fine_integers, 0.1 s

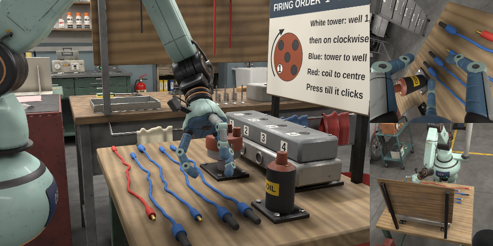R 384 -243 98, -8 -72 -69, -6 70 -72, 72, tips 0 -47 146, 36 21 146, -36 21 146. Base. Camera 104 -855 326, 33 92 -21, 94 -34 -1
38367,-24301,9774,333,-28047,11885,7162,0,-4733,14643,3623,2113,14603,-3647,2116,14605,0,0,0

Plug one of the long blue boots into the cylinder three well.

38624,-24818,6937,-72,-28684,12606,6461,0,-4351,14638,3604,2071,14642,-3626,2068,14644,-13,21,-2
